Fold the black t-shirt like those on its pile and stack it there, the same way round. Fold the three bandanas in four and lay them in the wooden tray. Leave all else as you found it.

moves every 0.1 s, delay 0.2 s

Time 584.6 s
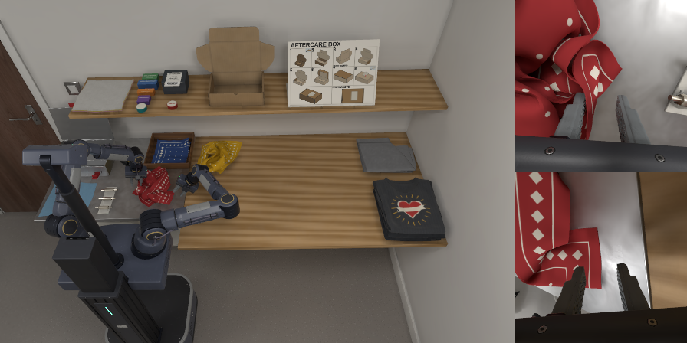C549 R381902568435576501576564487034e459844501 L321903585476597495405476479033e290795549

L494499497
L494499496500499499500
L495498495
L496498493500500498500
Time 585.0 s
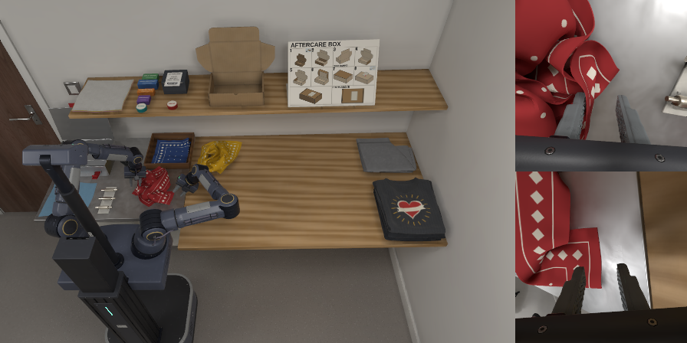C549 R381902568435576501576564487034e459844501 L320903584476597495405476479033e289795548

L497499492501500496500
L497499492501500495500
L498498492501500496500
L499498492501500496500
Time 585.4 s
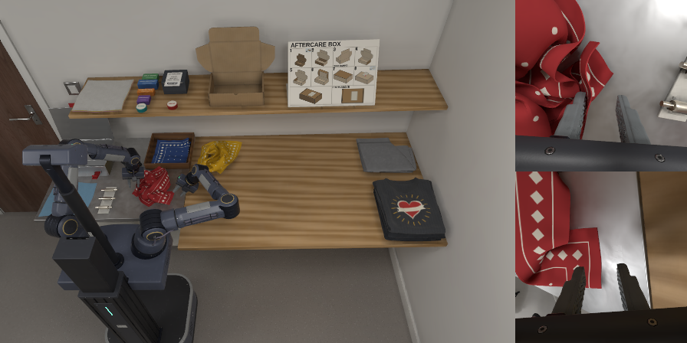C549 R381902568435576501576564487034e459844501 L319903582480598495405479478033e286792547

L500499493501500497500
L499499495500500498500
L499499497500500498500
hold
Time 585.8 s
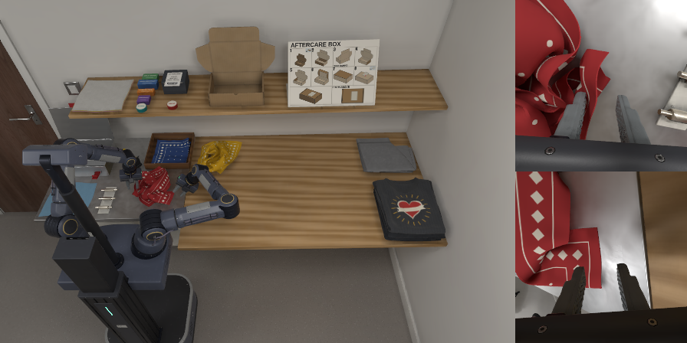C549 R381902568435576501576564487034e459844501 L318902579485599497404485478033e283790546

L499500498
hold
hold
L500499498
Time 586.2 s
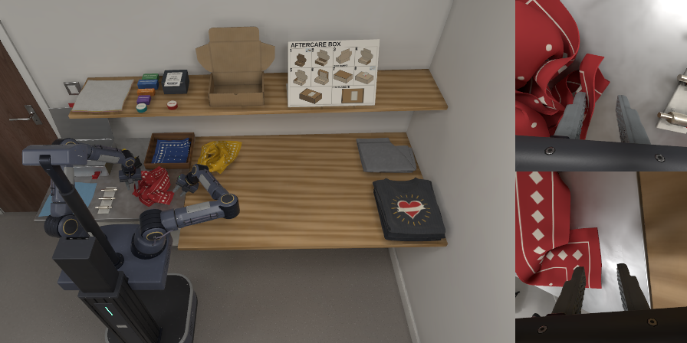C549 R381902568435576501576564487034e459844501 L318902578487599497403486478033e282789545

L501499497
L503499496
L503500495
L504500494
L504500492
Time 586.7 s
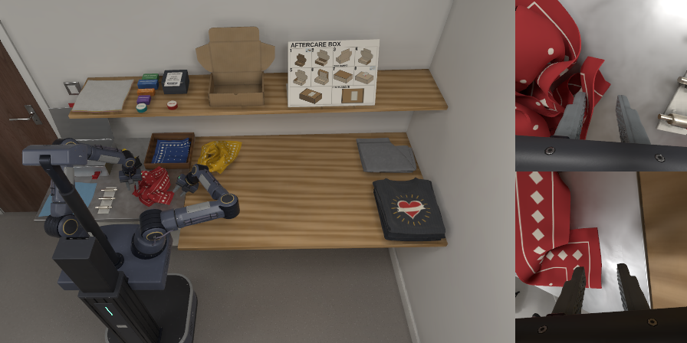C549 R381902568436576501576564487034e459844501 L319902578487599497403486478033e282789545

L504500491
L503500491
L502500491
L502500491
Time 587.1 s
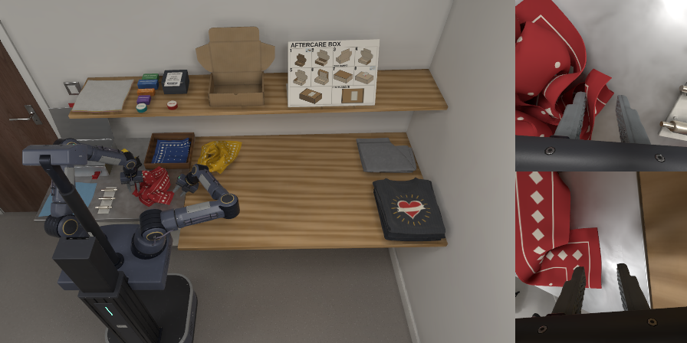C549 R381902568436576501576564487034e459844501 L321902575487599497403486478033e284789544

L502500492
L501499493
L500499494
L500500495
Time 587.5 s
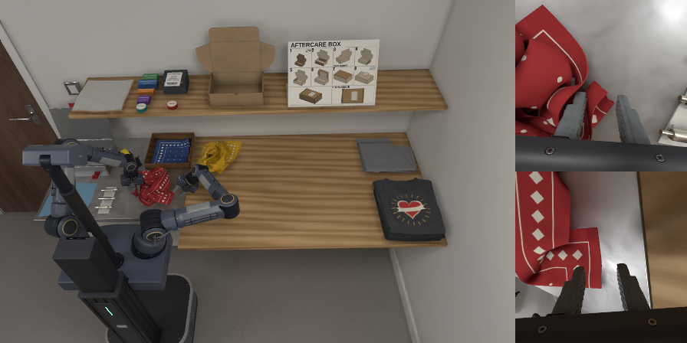C549 R381902568435576501576564487034e459844502 L322903571487599497403486478033e285788543

hold
hold
hold
L499499499500500500467
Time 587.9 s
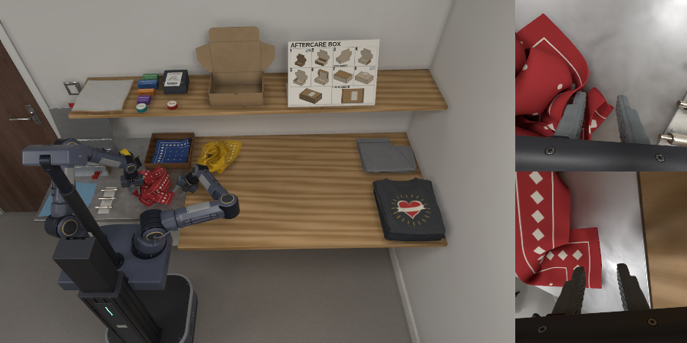C549 R381902568435576501576564487034e459844502 L323903570487599497403486478033e285787543

hold
hold
hold
hold
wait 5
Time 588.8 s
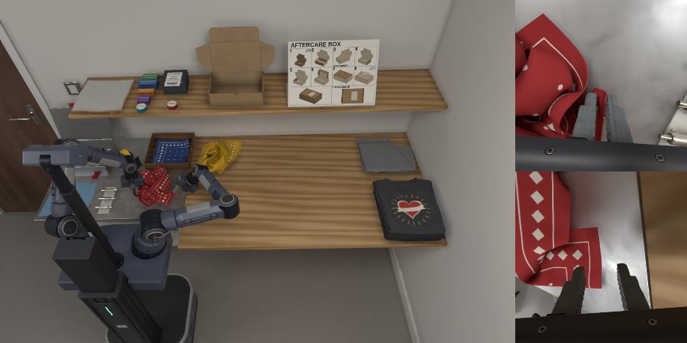C549 R381902568436576501576564487034e459844502 L323903570487599497403486478003e285787543

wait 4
R501497499499501500500 L499495500501502499500
R503495498498502499500 L500490500501503498500
R506492497497504499500 L500483501501505497500
R508490497496506499500 L500477502500507496500
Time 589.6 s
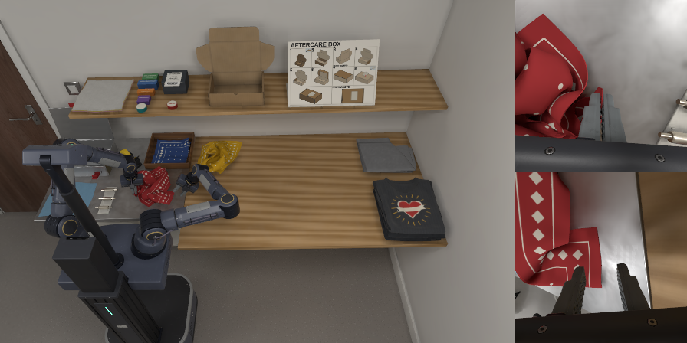C549 R382902568436576501576564486034e459843501 L323901570487599497403487480002e285787542

R510488497494507499500 L501471502500509495500e478491491
R511487496493508498500 L502468502501511494500
R511488497493508498500 L502468502501512494500
R510488497493508499500 L502468502501512494500
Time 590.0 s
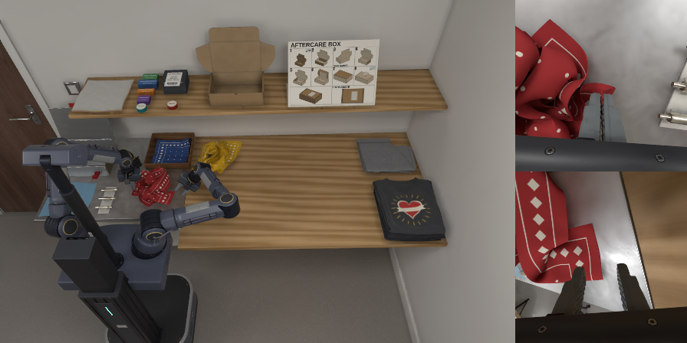C549 R386897567437578501575561475034e459839499 L323891571493600499401493491002e278783539

R509489497493509500500 L502469502502513497500
R508489497493509500500 L502470502503514500500
R507490498493509500500 L504470502504514501500
R507491498493509500500 L504470502504515502500
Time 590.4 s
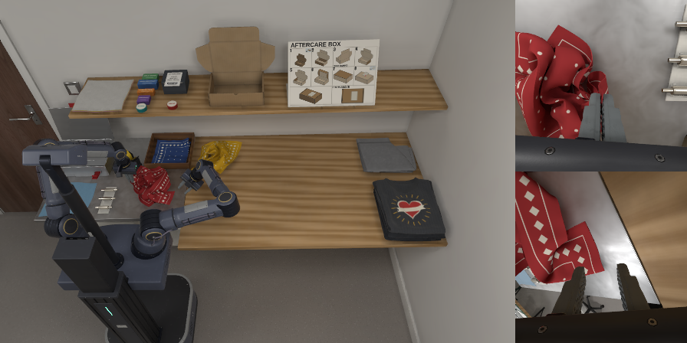C549 R390893566438578501571557459034e459833496 L325878572500600502400500510002e270778533

R507491497493509501500 L503472501504515502500
R507491497493509501500 L503472501504515501500
R506492498493508501500 L504472501504515501500
R505492498493508501500 L504472501504515502500
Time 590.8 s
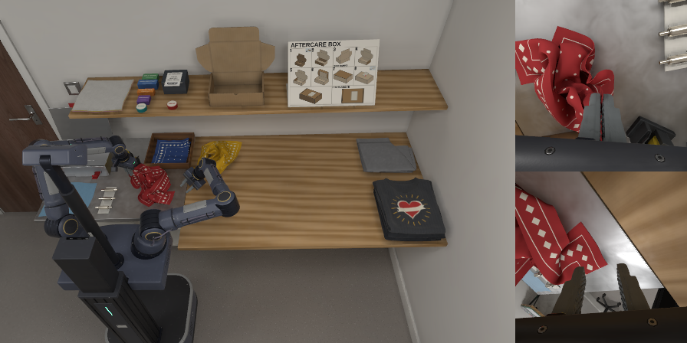C549 R394889565437578501564553444034e459828494 L326865573499600508405496531002e269775528

R505492499492509500500 L504472501504515502500
R505492498492509500500 L504473500504515502500
R503493499493509501500 L503472500504515501500
R503493499493509501500 L503472500504515501500
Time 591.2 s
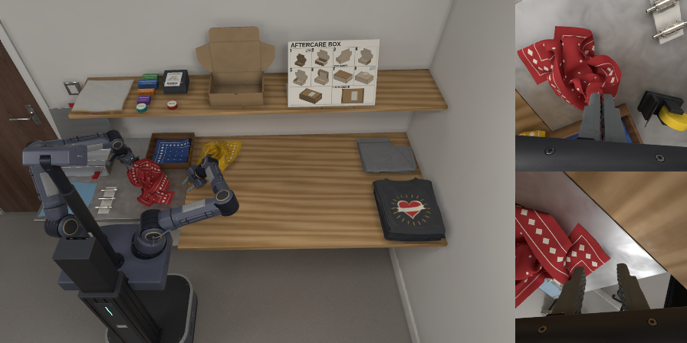C549 R396886565437577501555546430034e458824492 L329853574499599514414492551002e267772524

R502493499493509500500 L502472500504515502500
R500494500493509500500 L502473499504514502500
R500494500493509501500 L502471498504514503500
R499494500492508502500 L501471498504514504500e498499497
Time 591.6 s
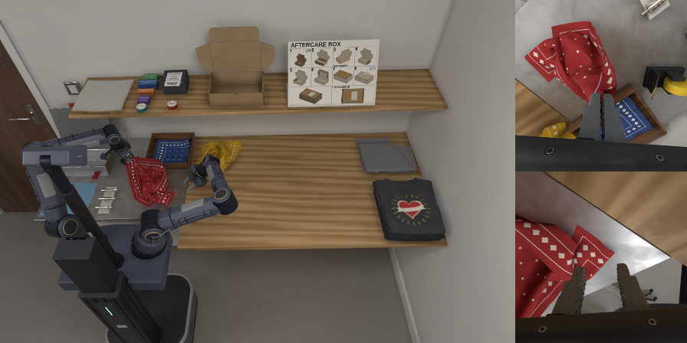C549 R398883565436577501544538419034e457821491 L330841574500598520428486568002e265770521

R500494500492508502500 L501470498504515505500
R499494501492509502500 L500472499504514505500
R499494501493509501500 L501471498504514505500
R499495500493508501500e499498501 L501471498504514505500
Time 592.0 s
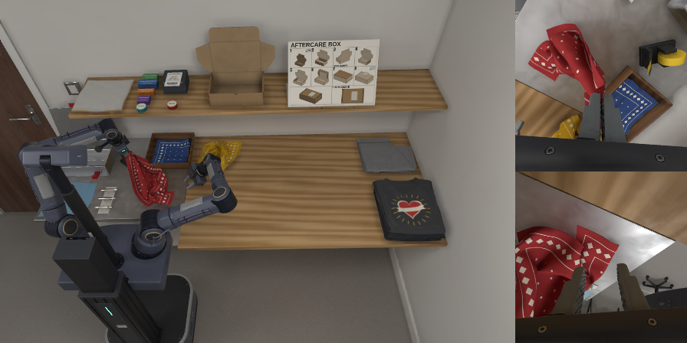C549 R398881566434575501532529410034e456818492 L331829574499597526445478581002e264769518

R500495500492508502500 L501470498504514505500
R500495501492509502500 L501470498504514504500
R499495501492509501500 L501471498505514504500
R498495501492508501500 L500471498505514505500
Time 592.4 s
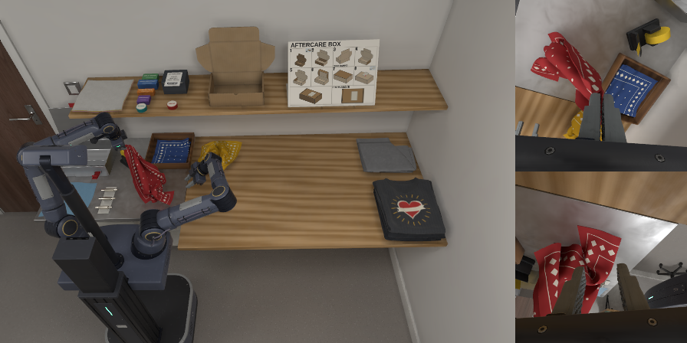C549 R398879566432573501520519404034e456816492 L332817574499595531465470589002e265769516

R499495501493508502500 L500471498504514505500
R499496501493508502500 L500471498504514505500
R499497501493508501500 L500474498504513504500
R498497501494506501500 L499479498503511503500
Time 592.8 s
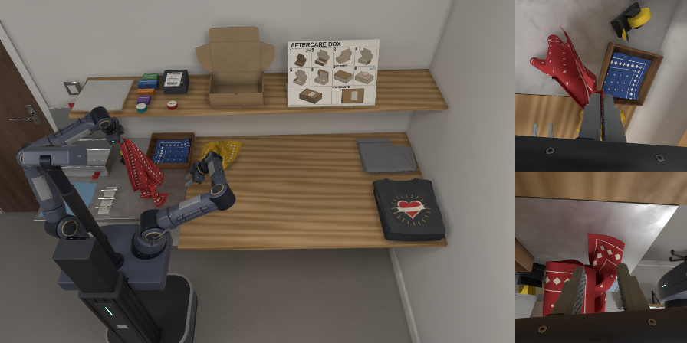C549 R398877567430572501507509401034e455814492 L333804573500593537486463592002e266768515

R499497500496505501500 L499483498503508502500
R499498499498503501500 L499488499502505502500
hold
L499499499
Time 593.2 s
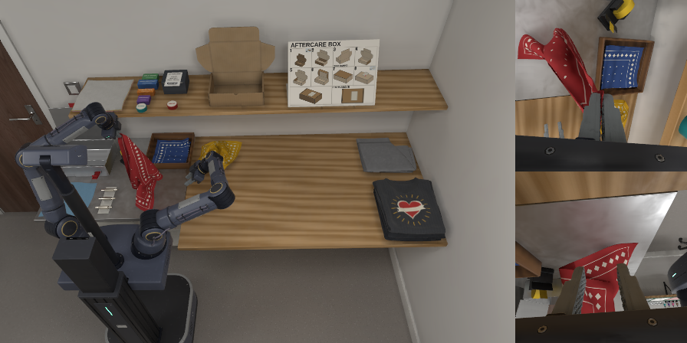C549 R398877568429571502498501400034e454813493 L333796573502591541501459591002e266767514

R499499500
hold
hold
hold
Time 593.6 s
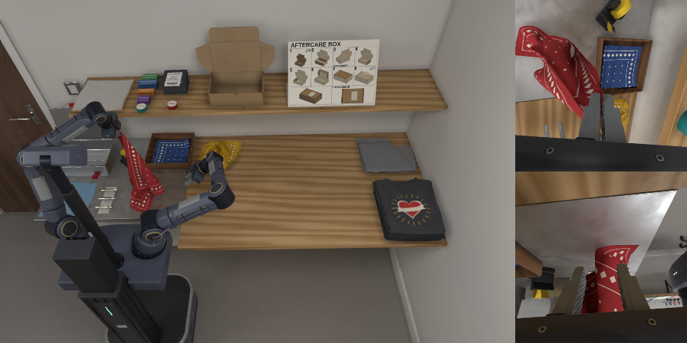C549 R398877568429570502498500400034e454813493 L333795573501591542502458591002e267767514

hold
R498499498
hold
R499499499
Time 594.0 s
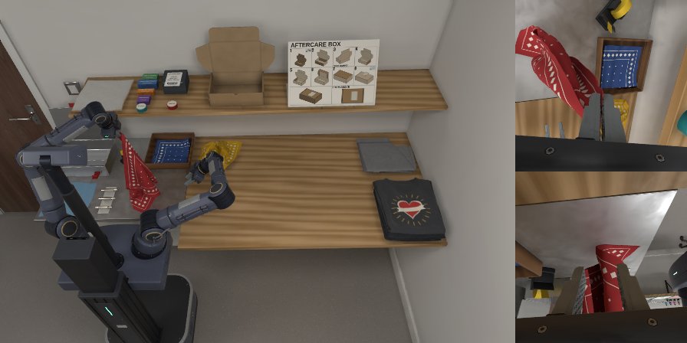C549 R398877568429570502498501400034e454813493 L333795573501591541502458591002e267767514

hold
hold
hold
hold
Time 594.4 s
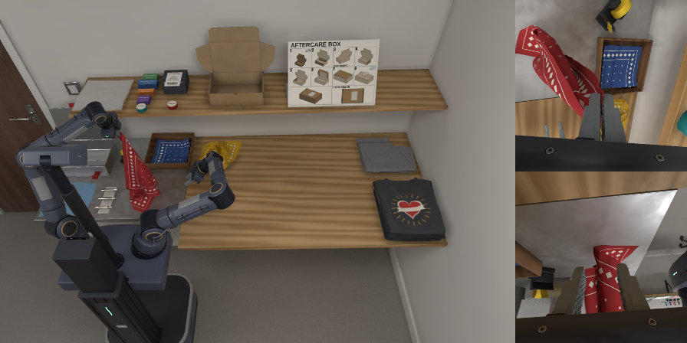C549 R398877568429570502498501400034e454813493 L333795573501591541502458591002e267767514

hold
hold
hold
hold
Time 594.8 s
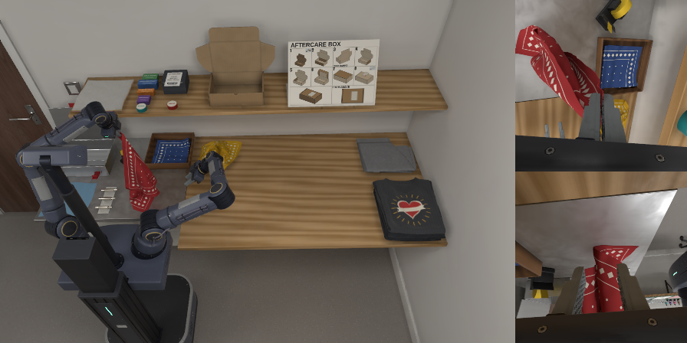C549 R398877568429570502498501400034e454813493 L333795573501591541502458591002e267767514

hold
hold
hold
hold
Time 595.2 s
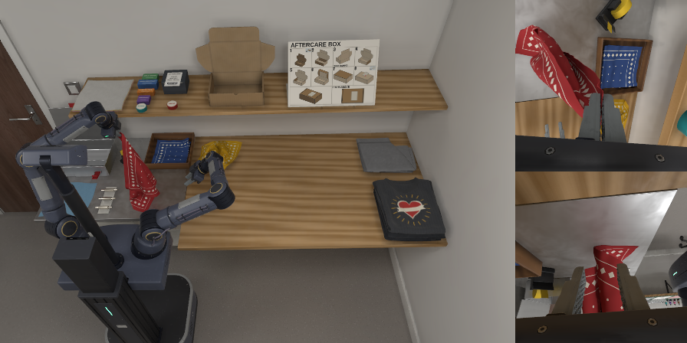C549 R398877568429570502498501400034e454813493 L333795573501591541502458591002e267767514

hold
hold
hold
hold
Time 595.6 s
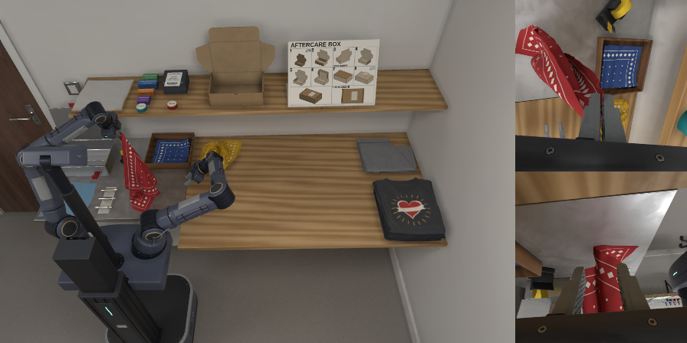C549 R398877568429570502498501400034e454813493 L333795573501591541502458591002e267767514

hold
L499498499501499499500
L499497499501496498500
L498496498500492496500
L498496498500489495500
L498494499500486494500
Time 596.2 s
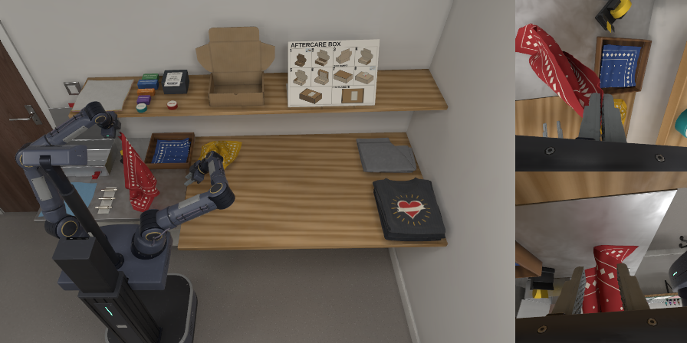C549 R398877568429570502498501400034e454813493 L333795573501591542499458591002e267767513

L498494499500484493500
L499494499500483492500
L498493499500482491500
L498494498500482492500
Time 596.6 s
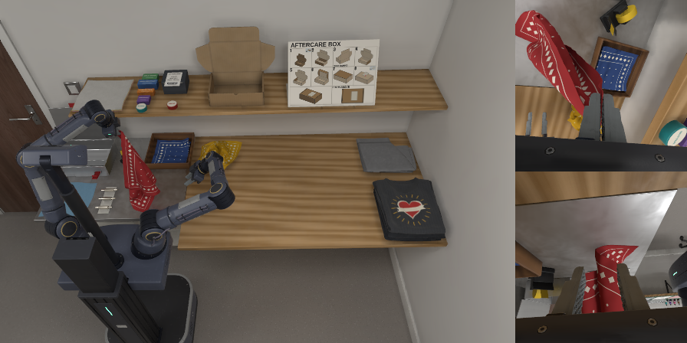C549 R398877568429570502498501400034e454813493 L333793573501591542478459589002e268767513

L498494498500482492500
L498494499500483492500
L498494499500483492500
L498495499500482492500
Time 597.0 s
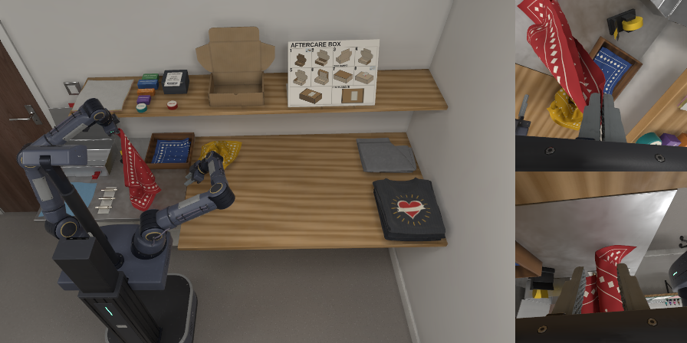C549 R398877568429570502498501400034e454813493 L333791573501591542451464579002e269766512

L498495499500482492500
L498496498500483492500
L498496498500483492500
L497496499500483492500
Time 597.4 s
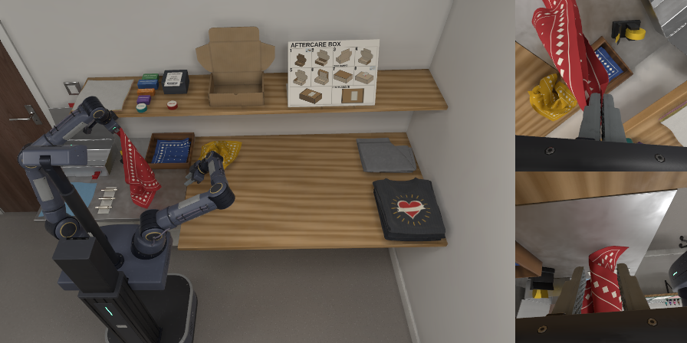C549 R398877568429570502498501400034e454813493 L332789573500591542428471563002e270766512

L498496499500482492500
L498496499500482492500
L498497499500482492500
L498497499500483492500e500500503
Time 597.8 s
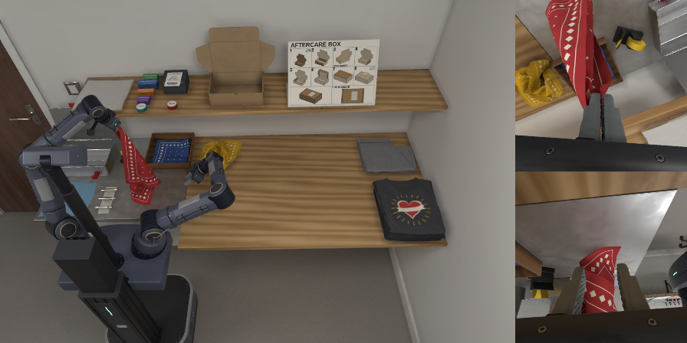C549 R398877568429570502498501400034e454813493 L332787573500591541412481543002e271766511

L498497498500483492500
L497498499499483492500
R499499499 L497497498499482492500
L498497499500482493500
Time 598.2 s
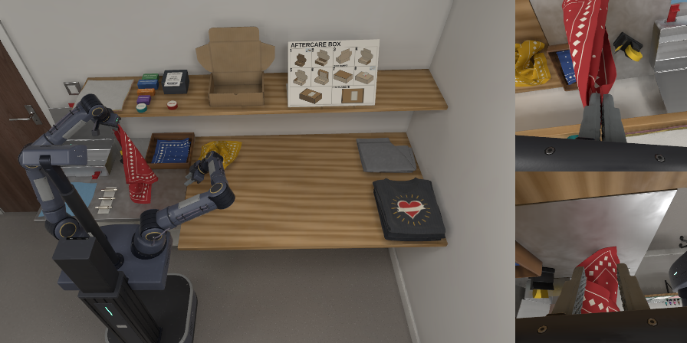C549 R398876568429570502498501400034e454813493 L332786573500591541402492518002e271765511

L498498498500482493500
L498498499500483492500
L498498499500483492500
L497498499500483492500
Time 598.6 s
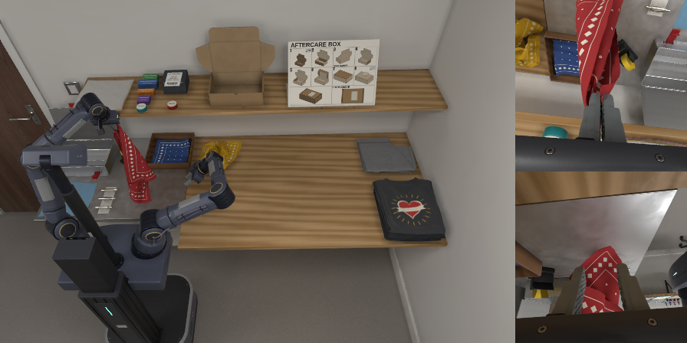C549 R398876568429570502498501400034e454813493 L331786573499592540400503492002e272765511

L497498499499482492500
L497497498499482493500
L498498498500483493500
L498499498500483493500
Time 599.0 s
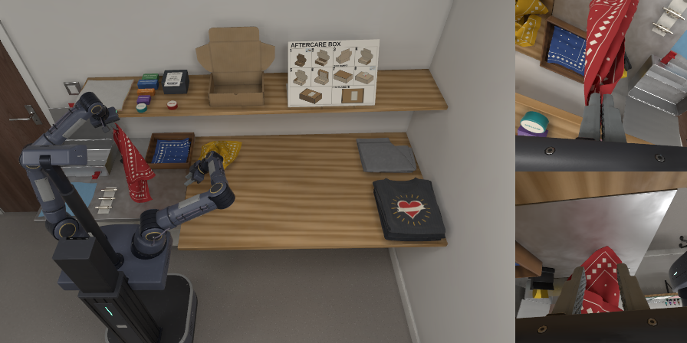C549 R398876568429570502498501400034e454813493 L331785573500592539407514467002e272765510

L497498499500482492500
L497498499500482492500
L497499499499483492500
L498499498499483493500
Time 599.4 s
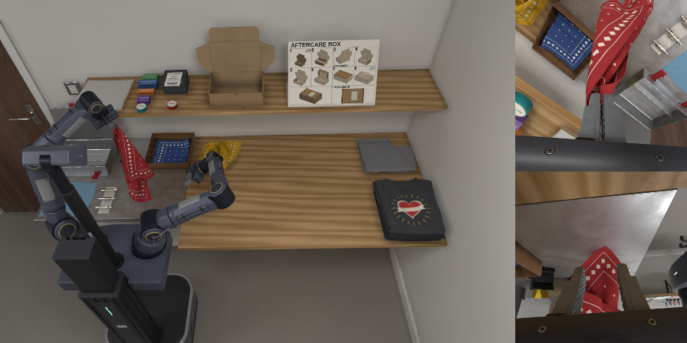C549 R398876568429570502498501400034e454813493 L330784573499592538421523444002e273765509

L497499499500483493500
L498499499500484493500
L498499498500487494500
L498499498500491496500
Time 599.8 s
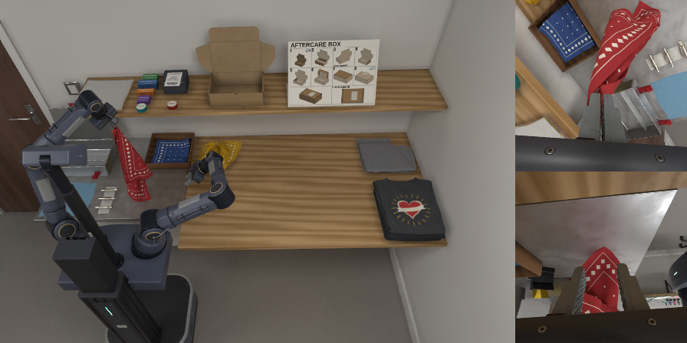C549 R398876568429570502498501400034e454813493 L330784573500593537440530425002e273764509

L498499499500494497500
L498499499500496498500
hold
hold
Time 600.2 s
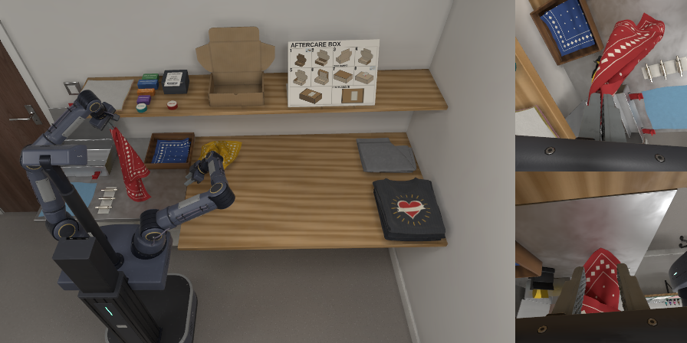C549 R398876568429570502498501400034e454813493 L329784573500593537454533418002e273764508

hold
hold
hold
hold
